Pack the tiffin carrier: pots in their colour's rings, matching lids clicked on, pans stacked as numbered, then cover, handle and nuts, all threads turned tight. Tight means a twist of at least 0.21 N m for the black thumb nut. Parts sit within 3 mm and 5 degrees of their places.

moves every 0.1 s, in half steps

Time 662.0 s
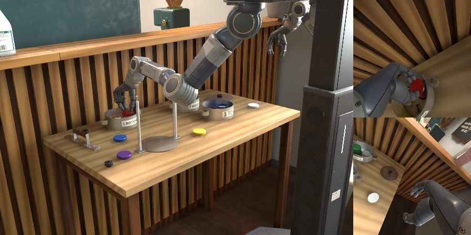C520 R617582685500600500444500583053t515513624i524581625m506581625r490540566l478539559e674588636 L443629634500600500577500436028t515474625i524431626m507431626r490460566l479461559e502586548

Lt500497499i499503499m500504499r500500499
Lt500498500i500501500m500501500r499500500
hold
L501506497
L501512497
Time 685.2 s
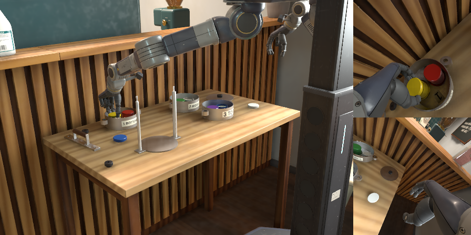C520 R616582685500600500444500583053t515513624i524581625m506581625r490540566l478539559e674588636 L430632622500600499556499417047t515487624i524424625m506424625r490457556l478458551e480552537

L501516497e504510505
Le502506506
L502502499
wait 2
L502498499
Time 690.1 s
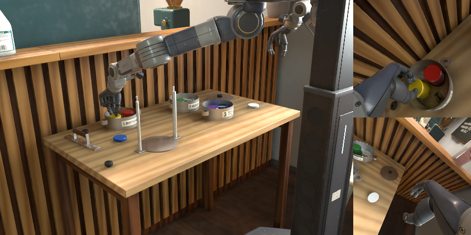C520 R617582685500600500444500583053t515513624i524581625m506581625r490540566l478539559e674588636 L431630622499600501556501417018t515468623i524436625m506435625r490460566l478461560e480552537

Lt499508502
L503532497t499509502i501496501m500497501
L503518497t499510502
L503504497i501495502m500496502e497488497
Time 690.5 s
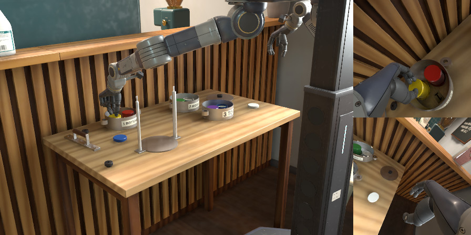C520 R617582685500600500444500583053t515513624i524581625m506581625r490540566l478539559e674588636 L431630622500600500556500417018t515469623i524436625m506435625r490460566l478461560e480552537

L503488497t499511503e497484493
L502478495t500510502i500495501e497486493
L503478497t501500500i500499500m500500499
Lt501495499i499502499m500502499
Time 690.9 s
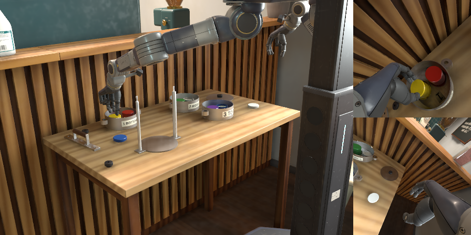C520 R616582685500600500444500583053t515513624i524581625m506581625r490540566l478539559e674588636 L431627622500600500556500417033t515479626i524430626m506432626r490460566l478461560e480549535

Lt500494499i499503499
Lt500496499
L502496499t500503500i500496500m500495500
L498480494t500513500i500487500m500486500
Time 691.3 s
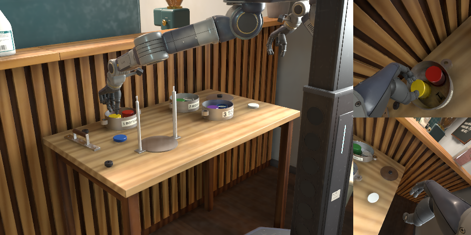C520 R616582685500600500444500583053t515513624i524581625m506581625r490540566l478539559e674588636 L431627622500600500556500417027t515474625i523432625m506432626r490460566l478461560e480548535

L491468482500496500500t500520500i500480500m500480500
L477474460500480500500i500485500
L467488436500462500500
L468500411500448500500e504472457
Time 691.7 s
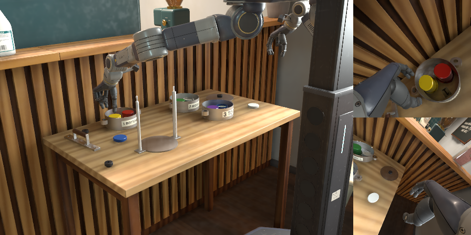C520 R617582685500600500444500583053t515513624i524581625m506581625r490540566l478539559e674588636 L426622614500600500568500427065t515493625i524413626m506413626r490460566l478461560e480544530

L482508397500442500500e506474452
L510510407500442500500
L540510423500442500500
L565510432500440500500
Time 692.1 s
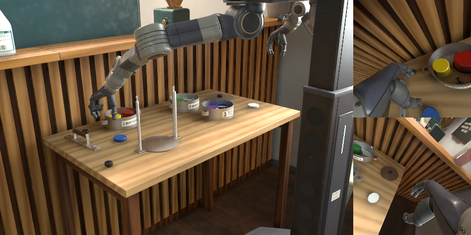C520 R616582685500600500444500583053t515513624i524581625m506581625r490540566l478539559e674588636 L427624594500600500593500462066t515494625i524413626m506412626r490460566l478461560e483541518

L575508441500442500500e521524461
L565504458500456500500
L546504475500474500500
L524504490500488500500
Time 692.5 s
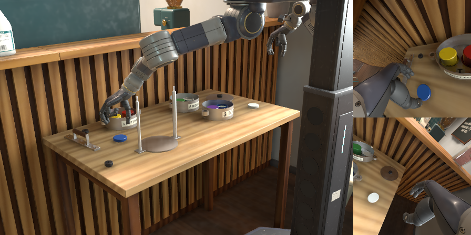C520 R617582685500600500444500583053t515513624i524581625m506581625r490540566l478539559e674588636 L440626584499600500600501494066t515494625i524413626m506412626r490460566l478461560e487546511

hold
L502500499499500498500
hold
L502498499
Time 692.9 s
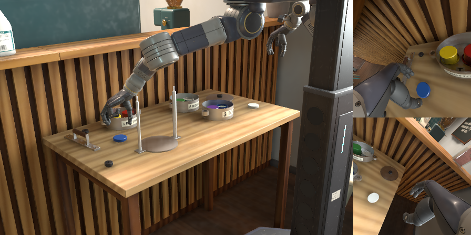C520 R616582685500600500444500583053t515513624i524581625m506581625r490540566l478539559e674588636 L441626584500600500600500496066t515494625i524413626m506412626r490460566l478461560e487547511

L502502499
L504520498
L504540498
L502558499e502530514
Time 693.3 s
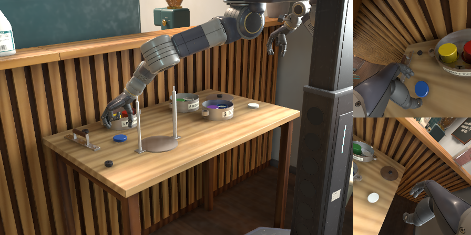C520 R617582685500600500444500583053t515513624i524581625m506581625r490540566l478539559e674588636 L441631584500600500600500496066t515494625i524413626m506412626r490460566l478461560e487550511

L502562499e502532516
L502548499e503528514
L501530497
L501514497
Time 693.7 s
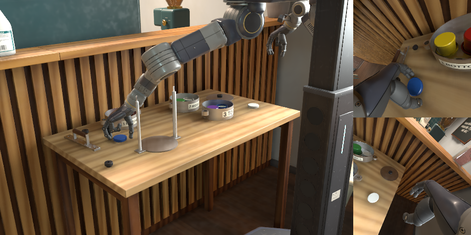C520 R616582685500600500444500583053t515513624i524581625m506581625r490540566l478539559e674588636 L441641584500600500600500496066t515494625i524413626m506412626r490460566l478461560e488555514

L502502499
hold
hold
Lt500495500i500504500m500505500
Lt500488500i500511500m500512500
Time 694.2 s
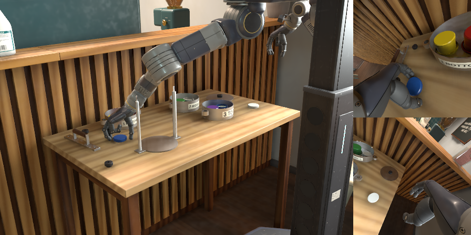C520 R616582685500600500444500583053t515513624i524581625m506581625r490540566l478539559e674588636 L441642584500600500600500496064t515493625i524414626m506413626r490460566l478461560e488556514

Li500511500m500512500
Lt500489500i500510500m500507500
Lt500501500i500500499m500501500
Lt500494499i500502499m500503498r500500499l501500499
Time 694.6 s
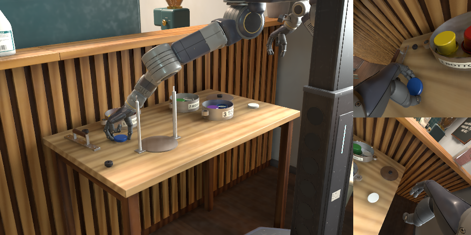C520 R616582685500600500444500583053t515513624i524581625m506581625r490540566l478539559e674588636 L441642584500600500600500496049t515487625i524423626m506422626r490460566l478461560e488556514

Lt501488498i499504499m500506498r500500497l501500497
Lt501485498i499506500m500507498
L502494499r500500497l501500497
L502480499t501485498i499508499m500509498r500500497l501500497
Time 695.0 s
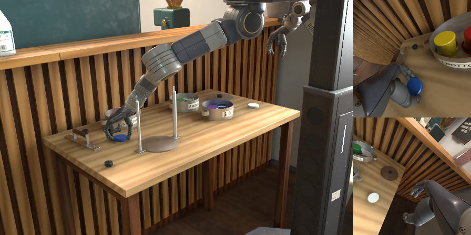C520 R616582685500600500444500583053t515513624i524581625m506581625r490540566l478539559e674588636 L441642584500600500600500496047t515485624i524423625m506422625r490460563l479461557e488556514

L505460502r500500497
L522436512r500500497l500500498e491464493
L544422528500502500500m500508499r500500497l500500498
L572438544500510500500
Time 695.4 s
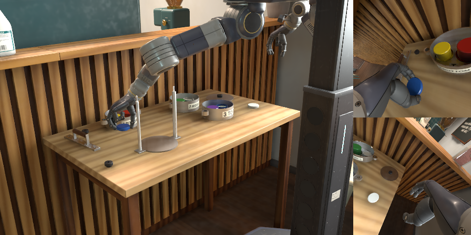C520 R616582685500600500444500583053t515513624i524581625m506581625r490540566l478539559e674588636 L446629587500600500600500495047t515486624i523423625m506423625r490460559l479461554e487549513

L592464557500518500500e488496524
L600484565500518500500i500507499m500508498r500499498l500499499e484506541
L603494566499516498500e483518554
L603500566499516498500e486526562
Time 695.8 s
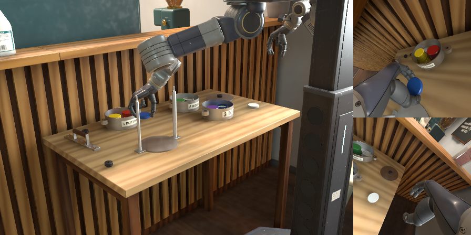C520 R617582685500600500444500583053t515513624i524581625m506581625r490540566l478539559e674588636 L464624599500600500599500484047t515486624i524423625m506423626r490460558l479460552e484551521

L603500566500516500500r499499499l500499499e488528572
L603498566500516500500e491528579
L602498564502516499500e498530585
L602498564502516499500i499507499r500498499l500499499e505530591
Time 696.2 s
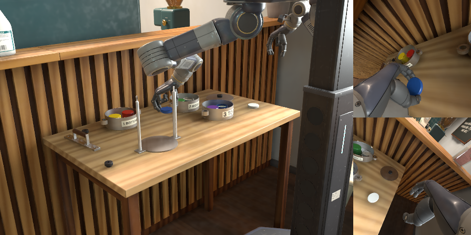C520 R617582685500600500444500583053t515513624i524581625m506581625r490540566l478539559e674588636 L489624616500600500596500470047t515486624i524423625m506423625r490459556l478459551e482557538

L602500564500516500500e512530599
L602500564500516500500e520528602
L602500564500516500500e528526601
L602498564500516500500e537522602
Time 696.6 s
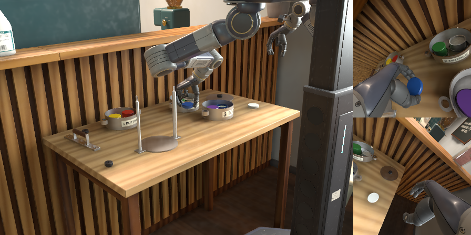C520 R617582685500600500444500583053t515513624i524581625m506581625r490540566l478539559e674588636 L512624631500600500591500459047t515486624i524423625m506423625r490457556l478458550e486563560

L602498564502516499500e543516599
L602500564502516499500e550512596
L602500564499516498500e558510591
L598498561499516498500e563506585
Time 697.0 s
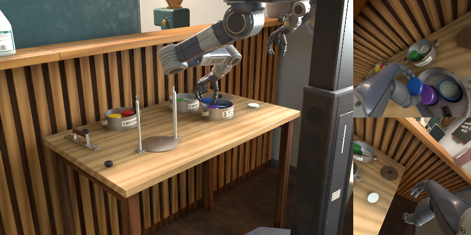C520 R617582685500600500444500583053t515513624i524581625m506581625r490540566l478539559e674588636 L531624644500600500586500450047t515486624i524423625m506423625r490457556l478458550e497566582

L589498554502514499500e560500573
L564498541502510499500
L540498525502506499500
L519498510502504499500
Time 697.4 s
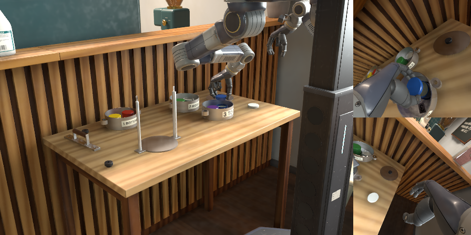C520 R617582686500600500444500583053t515513624i524581625m506581625r490540566l478539559e674588636 L548624655500600499582500442047t515486624i524423625m506423625r490457556l478458550e508566594

hold
hold
hold
hold
hold
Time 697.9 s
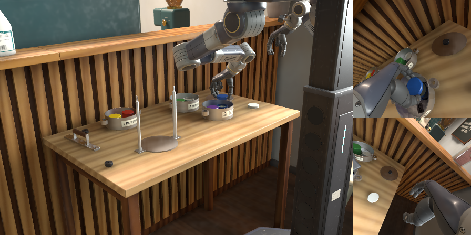C520 R617582685500600500444500583053t515513624i524581625m506581625r490540566l478539559e674588636 L550624656500600500581500441047t515486624i524423625m506423625r490457556l478458550e508566594

L497500497
L496500495
hold
hold
hold
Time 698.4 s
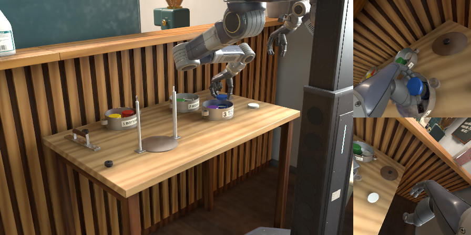C520 R617582685500600500444500583053t515513624i524581625m506581625r490540566l478539559e674588636 L549624655500600500581500441047t515486624i524423625m506423625r490457556l478458550e508566593

L499516498
L499532498
L499532498501500502500
L500526496e505504502
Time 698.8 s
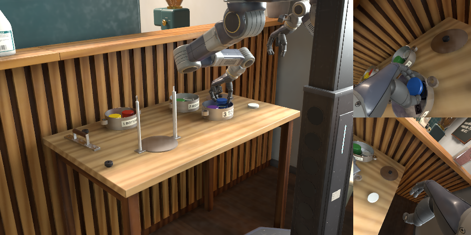C520 R617582685500600500444500583053t515513624i524581625m506581625r490540566l478539559e674588636 L549629655500600500581500441047t515486624i524423625m506423625r490457556l478458550e509569593

L500520496
L499514498
L499508498
L499502498
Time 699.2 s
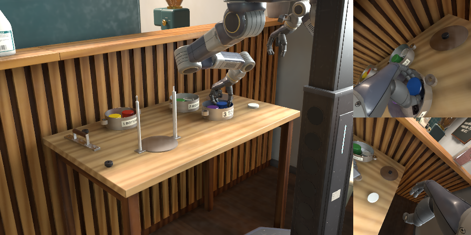C520 R617582685500600500444500583053t515513624i524581625m506581625r490540566l478539559e674588636 L549633655499600500581500441047t515486624i524423625m506423625r490457556l478458550e509569593

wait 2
Lt500492499i499504499m500504499
Lt500499500i500500501m500501500
Lt500501500i500498500m500499500
Lt500502500i500497500m500497500
Lt500502500
hold
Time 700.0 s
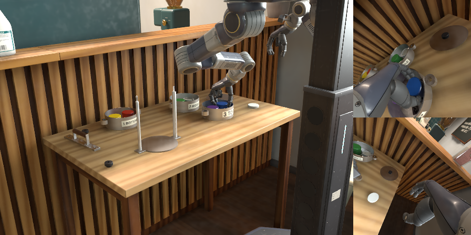C520 R617582685500600500444500583053t515513624i524581625m506581625r490540566l478539559e674588636 L549633655500600500581500441053t515488624i524420625m506420626r490457556l478458550e509569593

L499494498t500499500i500499500m500499500r500501502l500501501
L499486498t500499500r500501504l500501503
L498480496r500503504l501502506
L500478496r500501505l500501504
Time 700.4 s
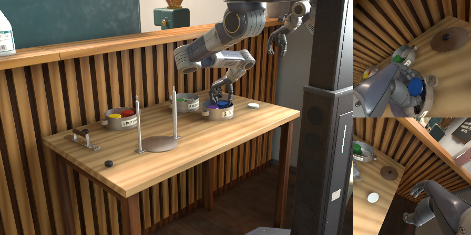C520 R617582685500600500444500583053t515513624i524581625m506581625r490540566l478539559e674588636 L549630655499600500581501441053t515488624i524420625m506419626r490460560l478460555e509569593

L501484497l500500502
L501492497r500500502l500500502
Lr500500502
Lr500500502
Lr500500502l501500502
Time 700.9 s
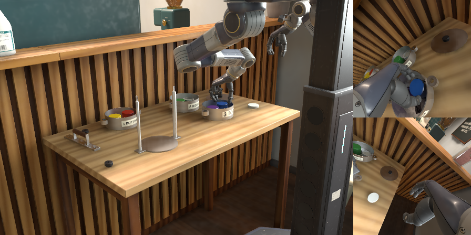C520 R617582685500600500444500583053t515513624i524581625m506581625r490540566l478539559e674588636 L549629655499600500581500441053t515488624i524420625m506419626r490460564l478460557e509568593

Lt500491500i500508500m500509500r500500503l501501502
Lt500488500i500512500m500512500r500500502
Lt500488500i500512500m500512500
Lt500496500i500505500m500506500
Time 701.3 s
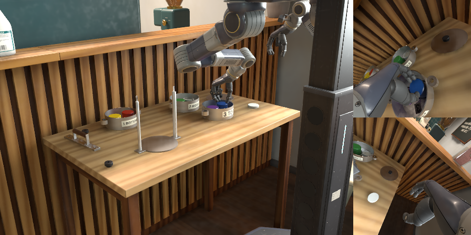C520 R617582685500600500444500583053t515513624i524581625m506581625r490540566l478539559e674588636 L549629655499600500581500441029t515476625i524431625m506432626r490460566l479461559e509568593

Lt500497500i500503500m500503500
Lt500500499
Lt500495499i499504499m500503499r500500499
Lt500498500i500501500m500501500r499500500
L499502498t500497500i500502500m500502499r500500499
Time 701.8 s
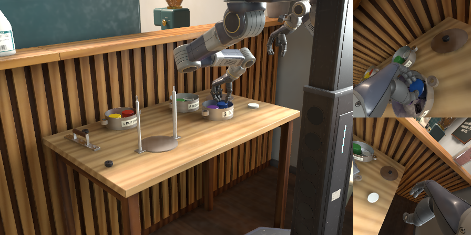C520 R617582685500600500444500583053t515513624i524581625m506581625r490540566l478539559e674588636 L549629655499600500581500441023t515473624i523435625m506435625r490460566l479461559e509568593

L499508498t500492498i500504499m500504498r500500498l500499498
L499514498t500500501i500499500m500499500r500500501l500500501
L498518496t500502501r500500501l500500501
L498524496
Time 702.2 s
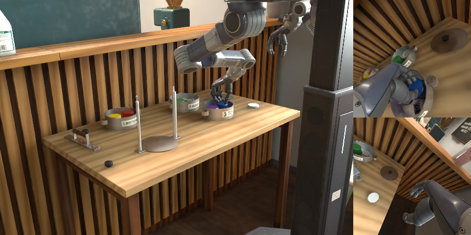C520 R617582685500600500444500583053t515513624i524581625m506581625r490540566l478539559e674588636 L549630655500600501581501441019t515470624i523435625m506435625r490460566l478461560e509569593

L498530496t500504501i500497501
L498534496t500505501i500497501
Lm500498501
L498526496t501506502i501496501
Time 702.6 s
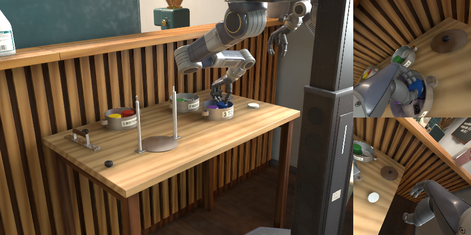C520 R617582685500600500444500583053t515513624i524581625m506581625r490540566l478539559e674588636 L549630655500600501581501441020t514470623i523436625m506435624r490460566l478461560e509569592

L498512496e500496504
L500496496t501507502i501495501m501497501
L500482496t501507502m501497501
L502476495m500499500
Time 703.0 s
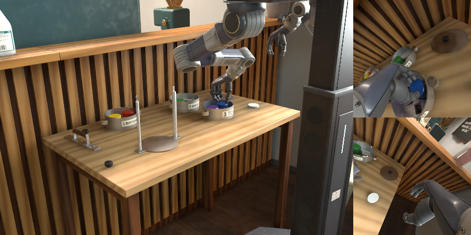C520 R616582686500600500444500583053t515513624i524581625m506581625r490540566l478539559e674588636 L549628656500600500581500441030t515477625i524431626m507432626r490460566l478461560e508568593

Lt500498500i500502500m500501500
L500494496t500496499
Lm500501500
hold
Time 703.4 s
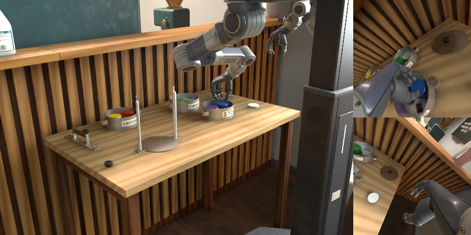C520 R617582685500600500444500583053t515513624i524581625m506581625r490540566l478539559e674588636 L549627655499600500581500441025t516473625i524433626m507433625r490460566l478461560e508567593

R491500504500498500500t500494500i500507500m500507500 L497490497
R477498512500494500500 L493474492
R451498522500486500500i500505500m500505500 L478460477500502500500
R420498532500474500500 L451446455500506500500e442474459
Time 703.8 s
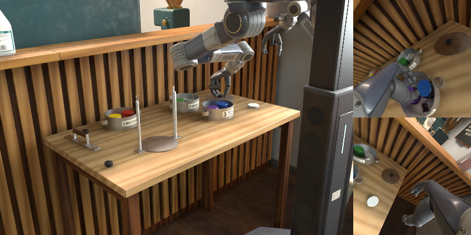C520 R609582690500600499437501578065t515507624i524587626m506587625r490540566l478539559e673586641 L546620652499600500580501440024t516473625i524433626m507433625r490460566l478461560e505566592

R406498519502466499500t500499500 L431442437500510500500e423466434
R411498482503464501500 L420446427500512500500e419466412
R432502450501470502500 L421448422500514500500e425466396
R461508432501476502500 L421450422500514500500e434460386
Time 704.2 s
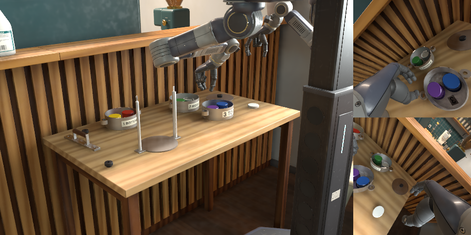C520 R592582685500600500420500560066t515506624i524587626m506587625r490540566l478539559e667583650 L529608636500600501574501432024t516473625i524433626m507433625r490460566l478461560e488558573

R483534436501482502500 L421450422498512501500e446456377
R494574453500488500500 L419450423498512501500e460452365
R496602469500492500500 L420450425500512500500e474446351
R496616480 L418452425500512500500e495446344
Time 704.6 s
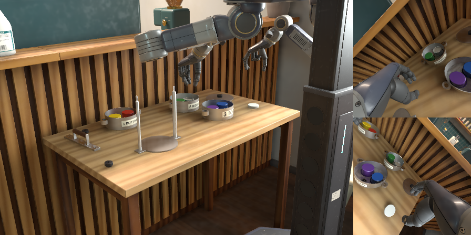C520 R590597676500600500416500554066t515506624i524587626m506587625r490540566l478539559e665594634 L513599622499600500568501427024t516473625i524433626m507433625r490460566l478461560e479548543

R499616487e473552379 L418452425500512500500e516444342
R501614491e460540387 L419452423500512500500
R500596496e458526407 L420452425498510501500
R499564498e468512442 L423452428498510501500
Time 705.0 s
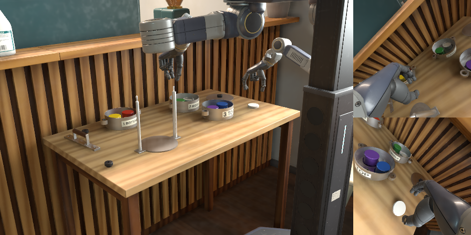C520 R589623674500600500416500554066t515506624i524587626m506587625r490540566l478539559e658603610 L493587603500600500560500420024t516473625i524433626m507433625r490460566l478461560e486535509

R502534499e485504474 L437460439500510500500
R503514501 L457474459500508500500
L476484477
R502500499
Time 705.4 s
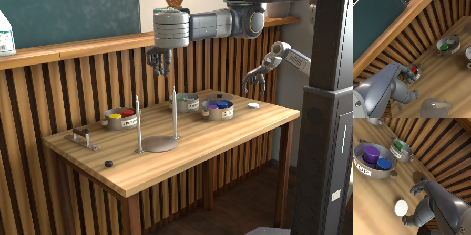C520 R589626675500600500416500554066t515506624i524587626m506587625r490540566l478539559e656604606 L484581595500600500556500417024t516473625i524433626m507433625r490460566l478461560e496530494

hold
hold
L503500497
hold
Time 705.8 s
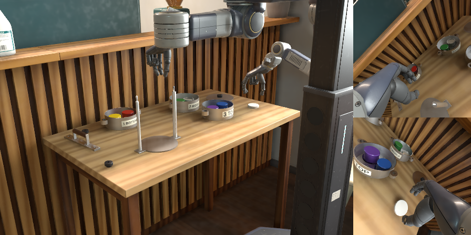C520 R589626675500600500416500554066t515506624i524587626m506587625r490540566l478539559e656604606 L484582595500600500557500418024t516473625i524433626m507433625r490460566l478461560e496530494

R504500498
R506500500
hold
hold
R501500497
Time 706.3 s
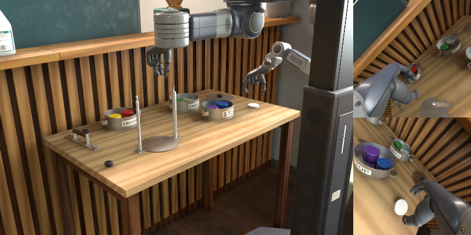C520 R590626675500600500416500554066t515506624i524587626m506587625r490540566l478539559e656603606 L484582595500600500557500418024t516473625i524433626m507433625r490460566l478461560e496530494

hold
R502504499
R503520501e519496503
R503538501e541488509
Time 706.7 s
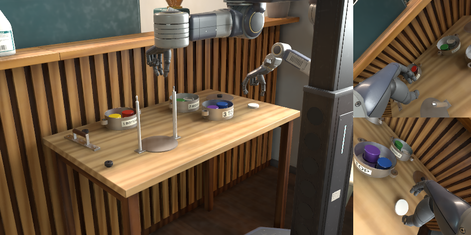C520 R590627675500600500416500554066t515506624i524587626m506587625r490540566l478539559e658603606 L484582595500600500557500418024t516473625i524433626m507433625r490460566l478461560e496530494

R502556499e556482516
R502564499e556478520
R503552501e542484518
R502534499e524490512
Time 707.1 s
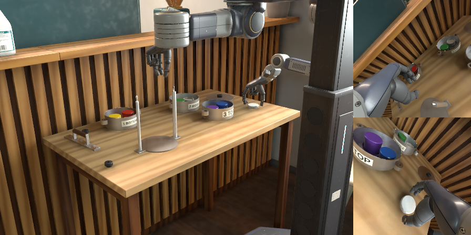C520 R590639675500600500416500554066t515506624i524587626m506587625r490540566l478539559e669599610 L485582595500600500557500418024t516473625i524433626m507433625r490460566l478461560e496530494

R501516497
hold
hold
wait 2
R500498500
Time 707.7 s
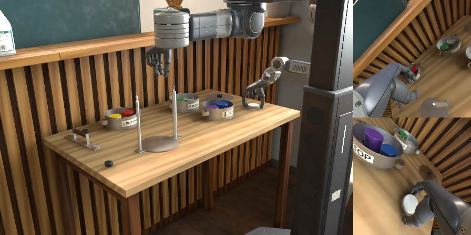C520 R590642675500600500416500554066t515506624i524587626m506587625r490540566l478539559e670599611 L485582595500600500557500418024t516473625i524433626m507433625r490460566l478461560e496530494

hold
R500500500
hold
hold
Rt500504500i500496500m500496500
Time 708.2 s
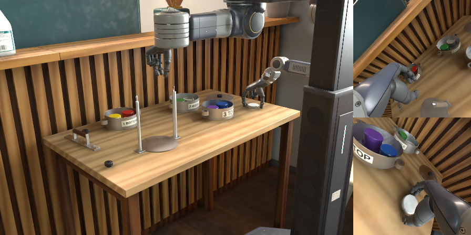C520 R590642675500600500416500554066t515507624i524587626m506587625r490540566l478539559e669599611 L485582595500600500557500418024t516473625i524433626m507433625r490460566l478461560e496530494

Rt500512500i500489500m500488500
Rt500512500i500489500m500488500
Rt500506500m500493500
Ri499500500m500500499r500500499
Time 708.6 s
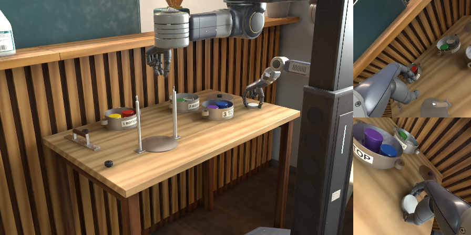C520 R589642675500600500416500554050t515513625i524578626m506578626r490540566l478539559e669599611 L484582595500600500557500418024t516473625i524433626m507433625r490460566l478461560e496530494

Rt500509499i499498500m500498499r500500497l501500498
R502496499t501514498i499496499m500496498
R502482499m500495499r500500497l501501497e512492514
R498462501t501514498i499491499m500491499r500500497e518488527
